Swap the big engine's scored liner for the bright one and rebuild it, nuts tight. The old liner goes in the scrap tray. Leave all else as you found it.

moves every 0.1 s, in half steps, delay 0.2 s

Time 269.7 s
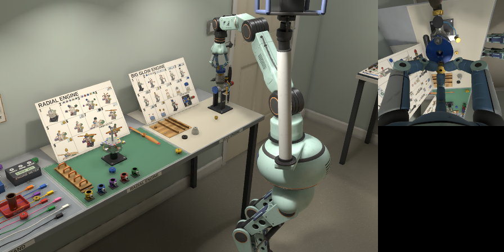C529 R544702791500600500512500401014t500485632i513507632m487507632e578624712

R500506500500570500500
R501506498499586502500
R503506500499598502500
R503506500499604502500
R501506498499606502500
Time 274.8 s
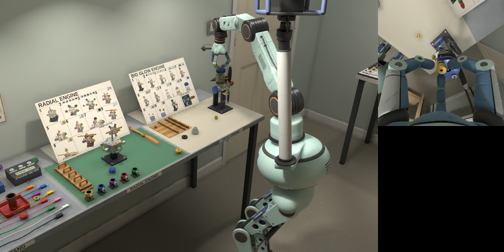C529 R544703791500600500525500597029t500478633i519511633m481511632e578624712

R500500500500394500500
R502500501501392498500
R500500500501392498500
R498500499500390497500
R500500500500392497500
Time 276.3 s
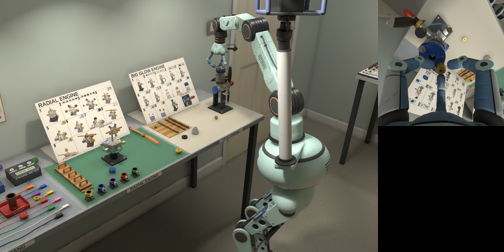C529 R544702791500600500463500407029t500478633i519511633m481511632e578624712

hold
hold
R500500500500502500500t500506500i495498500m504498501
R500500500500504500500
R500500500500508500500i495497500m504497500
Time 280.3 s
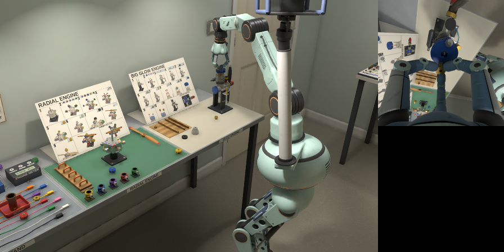C529 R544703792500600500554500416014t500485632i512507632m486509632e578624712

R500498497501480498500t500498500i502501500m499501500
R498500499500464500500t500496500i504502500m497502500
R498500499500434500500t500494499i506504499m495503499
R500500500500406500500t500494500i506504500
R500500500500392500500t500497500i504502500m497501500
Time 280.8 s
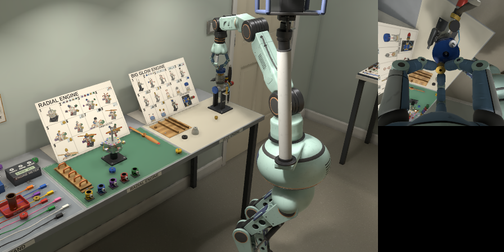C529 R544702791500600500575500434022t500480632i516509632m484510632e578624712

R500500500501394498500
R500500500501392498500t500501500
R500500500500390500500
R500500500500392500500i499500500
R502500501501394498500
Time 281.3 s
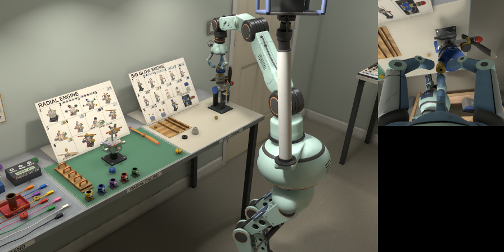C529 R544702791500600500596500530028t500478632i520511632m481511632e578624712

R500500500501392498500
R500500500498390499500
R500500500498394499500
R500500500501394498500
R500500500501390498500
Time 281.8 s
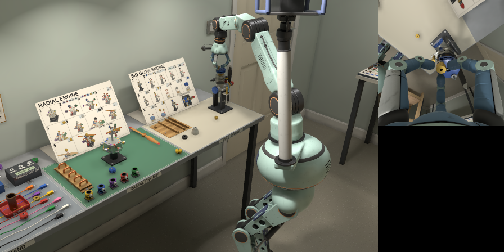C529 R544702791500600500527500596028t500478632i519511632m481511632e578624712

R500500500500390500500
R500500500500392500500
R500500500501392498500
R500500500501394498500
R500500500500392497500
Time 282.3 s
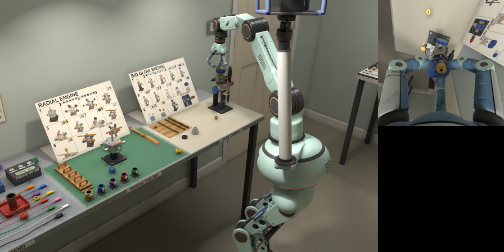C529 R544702791500600500432500573028t500478632i519511632m481511632e578624712

R500500500500392497500
R500500500500392500500
R500500500500392500500
R500500500501392498500
R500500500501394498500
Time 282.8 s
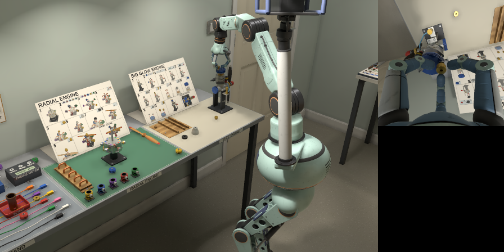C529 R544702791500600500402500480028t500478632i519511632m481511632e578624712

R500500500501394498500
R500500500501390498500
R498500499500398500500
R500500500498436499500
hold
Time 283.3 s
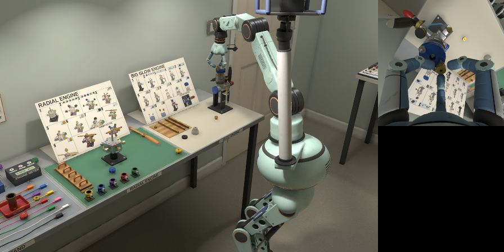C529 R544702791500600500463500407028t500478632i519511632m481511632e578624712

R500500500
R500500500502500501500
hold
hold
R500500500500502500500t500505500i496498500m504498500
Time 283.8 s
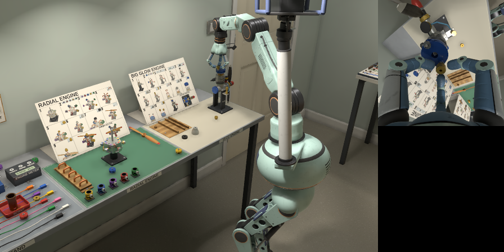C529 R544702791500600500472500404028t500478632i519511632m481511632e578624712

R498500499500504500500
R498500499500508500500i496497500m504498500
R500500500500510500500t500504500i496497500m504498500
R500500500500516500500t500499500i496497500m504498500
R500500500500528500500t500499500i499500500m500499500
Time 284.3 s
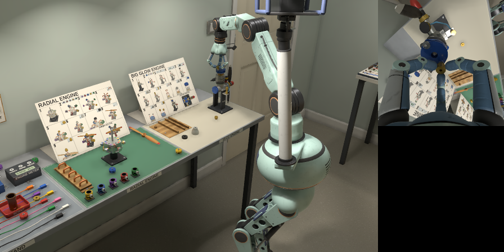C529 R544702791500600500467500405018t500483633i515508633m485509632e578624712

R500500500500548500500t500508494i488493491m512493491
R502500501499566502500t500519486i477487477m523487478
R502500501499586502500t500524480i471484467m529483467
R500500500499604502500t500522482i472484468m528483469
R500498500500610500500
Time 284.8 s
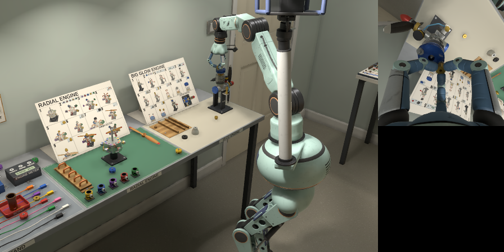C529 R544703791500600500425500434014t500485631i513507632m487509632e578624712

R500498500500612500500
R500500500499612502500
R502500501499612502500
R502498501499614502500
R502500501499612502500
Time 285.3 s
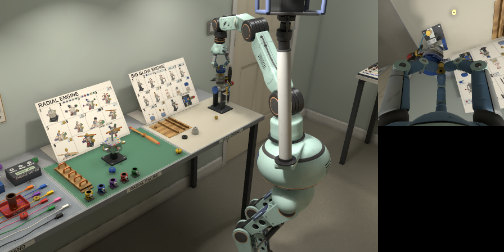C529 R544703791500600500405500531014t500485631i513508632m487509632e578624712

R502500501500612503500
R502498501500610500500
R502500501499612502500
R503500500500612503500
R503500500502612501500
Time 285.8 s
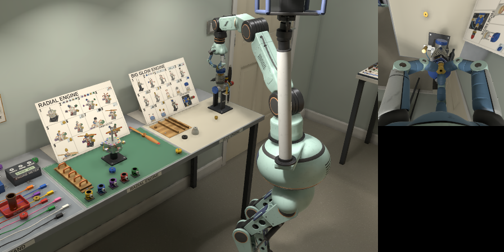C529 R544703791500600500479500598014t500485631i513507632m487509632e577624712

R503500500500610500500
R503500500499612502500
R503500500499612502500
R503500500499610502500
R503500500502610501500
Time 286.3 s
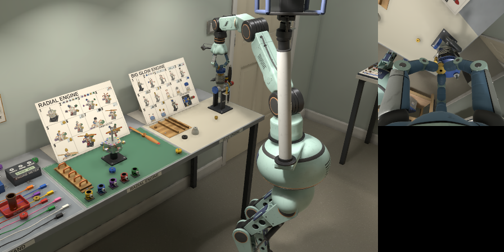C529 R544703791500600500574500567014t500485631i513507632m487509632e577624712

R503500500502610501500
R501500498499610502500
R501500498499610502500i471485467
R501500498500610500500
R501500498500612500500
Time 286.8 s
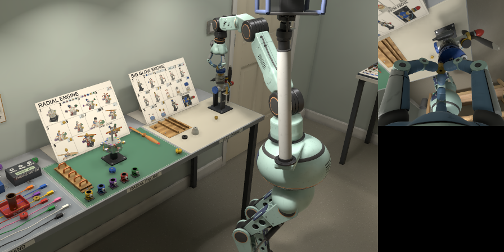C529 R544703792500600500596500471014t500485631i513507632m487509632e578624712

R501500498500606500500
R501500498500566500500
hold
hold
R501500498500500500500
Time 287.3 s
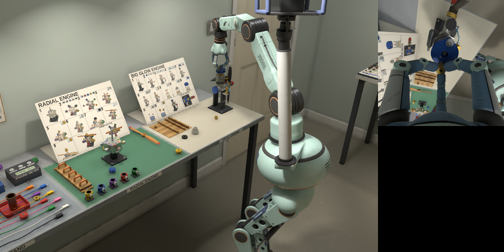C529 R544703791500600500554500416014t500485631i512507632m487509632e578624712

hold
Rt500517487i476487477m524486478
R501500498500496500500t500506496i490495494m510494494
R501500498500492500500t500499500i501500500m499500500
R501500498500480500500t500497500i503502500m498502500
R500500500500464500500t500495500i505503500m496503500
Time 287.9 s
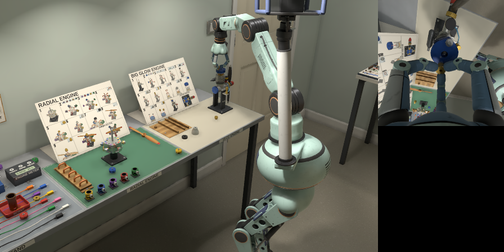C529 R544703791500600500554500416014t500485632i512507632m487508632e578624712

R498500499501434498500t500494500i506504500m495503500
R498500499501406498500i504502500m496502500
R500500500500396500500t500498500
R502500501500394500500
R500500500500390500500t500501501m500499501
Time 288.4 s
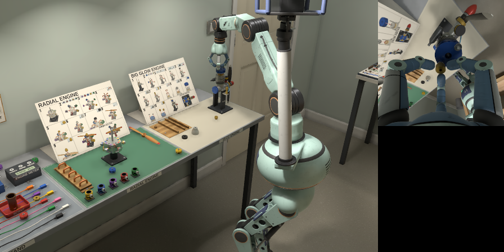C529 R544703791500600500591500459028t500477632i519511632m481511632e578624712

R500500500501392498500
R500500500501394498500
R500500500500394500500
R500500500500392500500
R500500500500390500500
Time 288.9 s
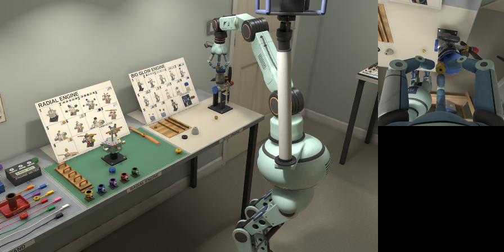C529 R544703791500600500583500555028t500478633i519511632m481511633e578624712

R500500500501392498500
R500500500501392498500
R500500500500394497500
R500500500500392497500
R500500500500390500500
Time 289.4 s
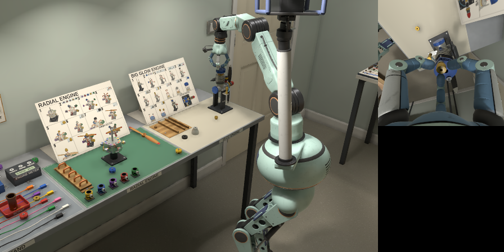C529 R544703791500600500497500600028t500478633i519511632m481511633e578624712

R500500500500392500500
R500500500501394498500
R500500500501392498500
R500500500500390497500
R500500500500392497500
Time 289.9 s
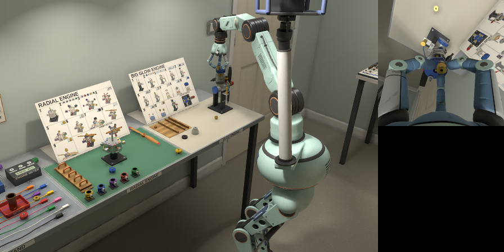C529 R544703791500600501414499550028t500478633i519511632m481511633e578624712

R500500500500394500500
R500500500500392500500
R500500500501394498500
R498500499501392498500
R498500499501392498500
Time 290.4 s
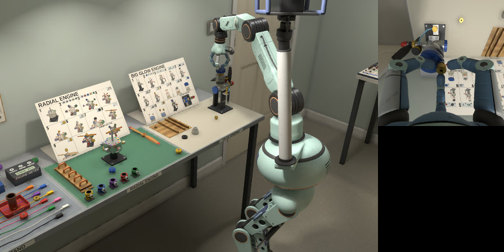C529 R544703791500600500412500453028t500478633i519511632m481511633e578624712

R500500500501398498500
R502500501500438500500
R500500500500476500500
R500500500
hold
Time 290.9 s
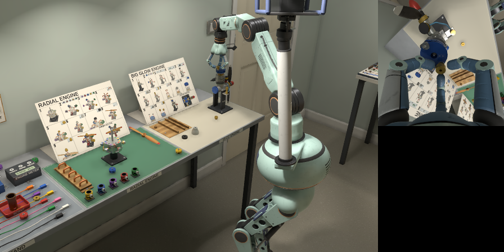C529 R544703791500600500470500404028t500478633i519511632m481511633e578624712

R500500500500502500500t500505500i496498501m505498500
R500500500500504500500
R500500500500504500500t500505500m505497500
R500500500500506500500t500504500i495497500m505497500
R500500500500510500500t500499500i495497500m501499500
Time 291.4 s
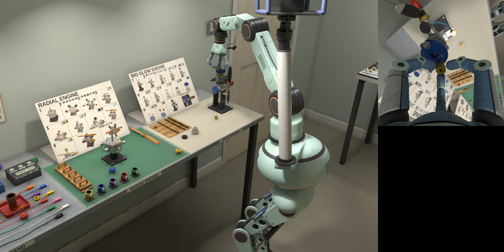C529 R544703791500600500469500405020t500482633i516509633m484509633e578624712

R500500500500518500500i495497500m500500499
R500500500500528500500t500509493i488493490m514492489
R500500500500546500500t500518487i478488478m524486478
R499500502499566502500t500524480i471484465m530482466
R502500501499586502500t500522483i473486470m528483470
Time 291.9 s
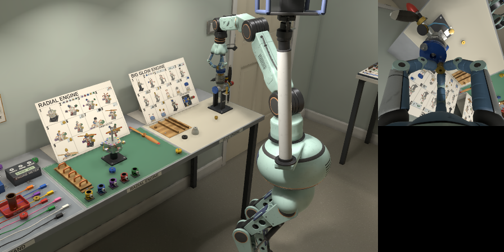C529 R544703791500600500452500412014t500484632i512506633m487508633e578624712

R502498501499604502500t500523481i471484466m530481466
R500498500500610500500
R500500500500610500500
R502500501499610502500i471484466
R502500501499610502500
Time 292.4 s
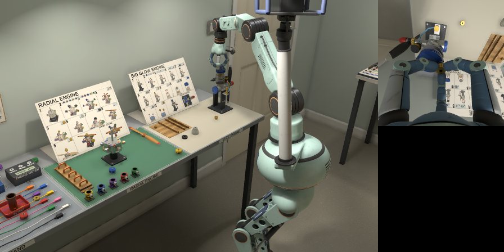C529 R544703791500600500402500482014t500485632i513507633m487509633e577624712

R502500501499610502500
R502500501499608502500
R502500501499610502500
R503500500500612500500
R503500500500610500500
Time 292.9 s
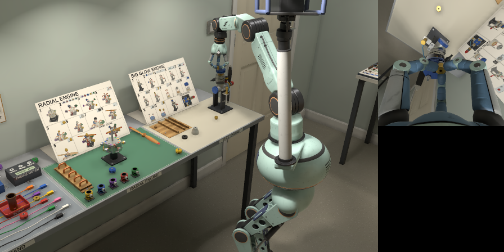C529 R544703791500600500433500575014t500485632i513507633m487509633e577624712

R503500500500610503500
R503500500500610503500
R503500500499612502500
R503500500499612502500
R503500500500610500500
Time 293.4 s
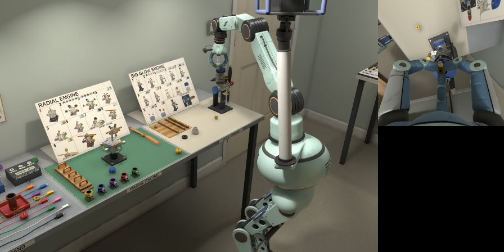C529 R544703791500600500531500595014t500485632i513507633m487509633e577624712

R504500498502612501500
R503500497500610503500
R503500497499612502500
R501500498500610500500
R501500498500610500500i470485466m529481466
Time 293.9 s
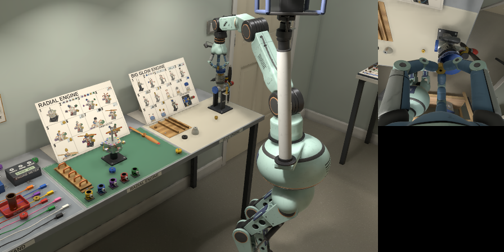C529 R544703792500600500598500522014t500485632i513506633m487509633e578624712

R501500498502610501500
R501500498500612503500
R501500498499604502500
R501500498500564500500
R500500497501522498500
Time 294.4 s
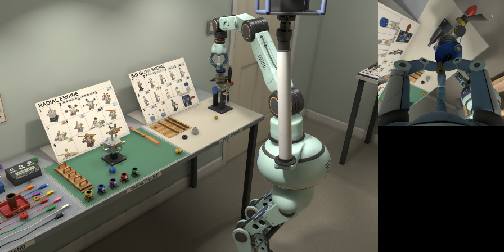C529 R544703791499600500568500427014t500485632i512507633m487509633e578624712

Rt500522483i471486469m528481468
Rt500519486i474488475m525483474
Rt500515490i479490482m521486482
R500500500500498500500t500505497i492496495m508495495
R500500500500494500500t500499500i501500500m499500500
R500500500500480500500t500497500i503502500m498502500
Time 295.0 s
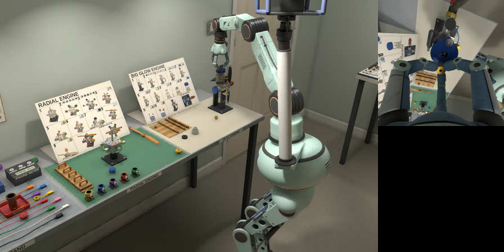C529 R544703791500600500553500415014t500485632i512506633m487509633e578624712

R500500500500464500500t500495500i504503500m496502500
R500500500500434500500t500493499i507504499m494503499
R500500500500406500500t500496500i505503499m495502499
R500500500501394498500i503502500m498500500
R500500500501392498500i500501500
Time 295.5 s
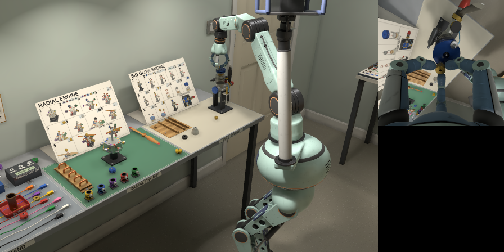C529 R544703791500600500581500441027t500478632i518510633m482511632e578624712

R498500499501392498500
R500500500500392500500t500501500
R500500500500392500500
R500500500501392498500
R500500500501394498500
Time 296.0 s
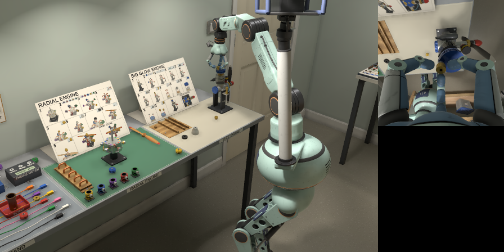C529 R544703791500600500593500537028t500478632i519511633m481511633e578624712

R500500500498392499500
R500500500498392499500
R500500500501392498500
R500500500501392498500
R500500500500394500500
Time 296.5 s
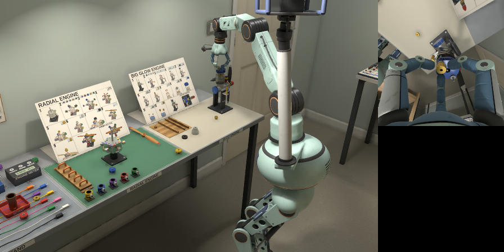C529 R544703791500600500518500598028t500478632i519511633m481511633e578624712

R500500500500392500500
R500500500501392498500
R500500500501394498500
R500500500500392497500
R500500500500392497500
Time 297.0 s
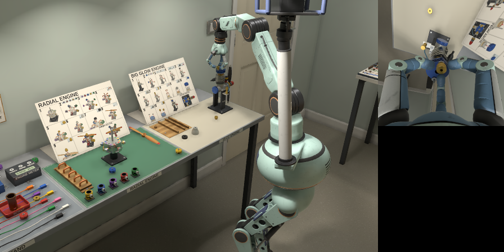C529 R544703791500600500427499568028t500478632i519511633m481511633e578624712

R500500500500394500500
R500500500500392500500
R500500500501392498500
R500500500501392498500
R500500500501392498500
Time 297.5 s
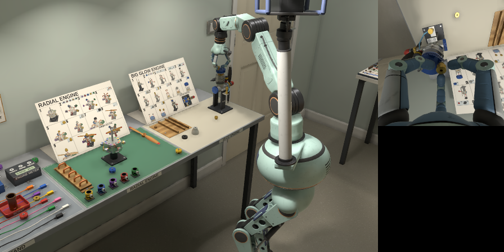C529 R544703791500600500403500475028t500478632i519511633m481511633e578624712

R500500500501394498500
R500500500500402500500
R500500500500436500500
R500500500500476500500
hold
